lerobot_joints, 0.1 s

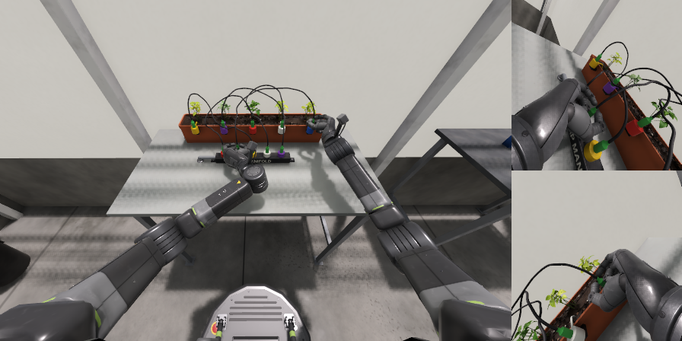R joints 44 27 -30 75 -4 -24 127, 739 -232 139, 76 64 -14, 64 -76 0, 6, tips 18 32 106, 18 62 108, 6 43 74, -10 41 65, -22 39 60. L joints 45 5 -58 78 -41 -85 163, 647 70 79, 96 -15 -24, -15 -99 0, 6, tips 18 -32 106, 18 -62 108, 6 -43 74, -10 -40 66, -21 -39 59. Torso joints 266. Base. Head 0 45. Camera 105 -2 533, 66 0 -75, 0 -100 0
{"right_j1.pos": 43.8, "right_j2.pos": 26.8, "right_j3.pos": -30.1, "right_j4.pos": 75.0, "right_j5.pos": -3.7, "right_j6.pos": -23.6, "right_j7.pos": 127.4, "right_grip.pos": 6, "right_thumb_x.pos": 17.7, "right_thumb_y.pos": 31.7, "right_thumb_z.pos": 106.4, "right_index_x.pos": 18.2, "right_index_y.pos": 61.8, "right_index_z.pos": 107.9, "right_middle_x.pos": 6.3, "right_middle_y.pos": 43.2, "right_middle_z.pos": 74.0, "right_ring_x.pos": -10.0, "right_ring_y.pos": 40.6, "right_ring_z.pos": 65.4, "right_little_x.pos": -21.6, "right_little_y.pos": 38.7, "right_little_z.pos": 59.6, "left_j1.pos": 45.3, "left_j2.pos": 5.4, "left_j3.pos": -57.9, "left_j4.pos": 78.5, "left_j5.pos": -40.8, "left_j6.pos": -85.2, "left_j7.pos": 162.8, "left_grip.pos": 6, "left_thumb_x.pos": 17.7, "left_thumb_y.pos": -31.9, "left_thumb_z.pos": 106.4, "left_index_x.pos": 17.9, "left_index_y.pos": -62.5, "left_index_z.pos": 108.2, "left_middle_x.pos": 6.0, "left_middle_y.pos": -43.2, "left_middle_z.pos": 74.3, "left_ring_x.pos": -9.9, "left_ring_y.pos": -40.4, "left_ring_z.pos": 65.8, "left_little_x.pos": -21.1, "left_little_y.pos": -39.1, "left_little_z.pos": 59.5, "t1.pos": 265.9, "forward.pos": 0.0, "left.pos": 0.0, "turn_left.pos": 0.0, "pan.pos": -0.1, "tilt.pos": 45.0}

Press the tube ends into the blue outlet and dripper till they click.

{"right_j1.pos": 43.8, "right_j2.pos": 26.8, "right_j3.pos": -30.1, "right_j4.pos": 74.9, "right_j5.pos": -3.6, "right_j6.pos": -23.5, "right_j7.pos": 127.4, "right_grip.pos": 0, "right_thumb_x.pos": 17.7, "right_thumb_y.pos": 35.7, "right_thumb_z.pos": 106.4, "right_index_x.pos": 18.1, "right_index_y.pos": 56.8, "right_index_z.pos": 107.9, "right_middle_x.pos": 6.2, "right_middle_y.pos": 43.3, "right_middle_z.pos": 73.7, "right_ring_x.pos": -10.1, "right_ring_y.pos": 39.8, "right_ring_z.pos": 66.0, "right_little_x.pos": -20.9, "right_little_y.pos": 38.8, "right_little_z.pos": 59.1, "left_j1.pos": 45.2, "left_j2.pos": 5.5, "left_j3.pos": -57.9, "left_j4.pos": 78.7, "left_j5.pos": -40.8, "left_j6.pos": -85.3, "left_j7.pos": 162.8, "left_grip.pos": 0, "left_thumb_x.pos": 17.8, "left_thumb_y.pos": -35.8, "left_thumb_z.pos": 106.4, "left_index_x.pos": 18.9, "left_index_y.pos": -57.5, "left_index_z.pos": 108.1, "left_middle_x.pos": 5.9, "left_middle_y.pos": -43.4, "left_middle_z.pos": 74.6, "left_ring_x.pos": -9.9, "left_ring_y.pos": -40.3, "left_ring_z.pos": 65.3, "left_little_x.pos": -21.3, "left_little_y.pos": -39.3, "left_little_z.pos": 59.3, "t1.pos": 265.9, "forward.pos": 0.0, "left.pos": 0.0, "turn_left.pos": 0.0, "pan.pos": -0.1, "tilt.pos": 45.0}
